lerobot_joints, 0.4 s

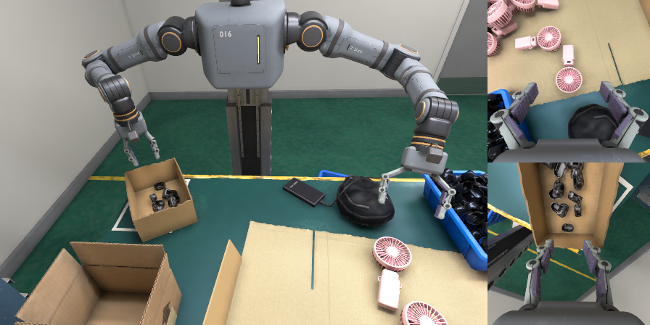R joints -7 74 133 77 -95 13, 345 -300 159, -4 6 -100, 47 -88 -7, 55. L joints -3 72 101 79 -54 169, 548 418 165, 56 -21 -80, -34 -94 1, 106. Torso joints 726. Camera 992 96 660, -78 -10 -62, -8 100 -5
{"right_j1.pos": -6.8, "right_j2.pos": 73.9, "right_j3.pos": 132.8, "right_j4.pos": 77.3, "right_j5.pos": -95.2, "right_j6.pos": 13.2, "right_grip.pos": 52, "left_j1.pos": -2.7, "left_j2.pos": 71.6, "left_j3.pos": 101.3, "left_j4.pos": 78.8, "left_j5.pos": -54.3, "left_j6.pos": 168.6, "left_grip.pos": 100, "t1.pos": 725.8}

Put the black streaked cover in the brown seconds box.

{"done": true}
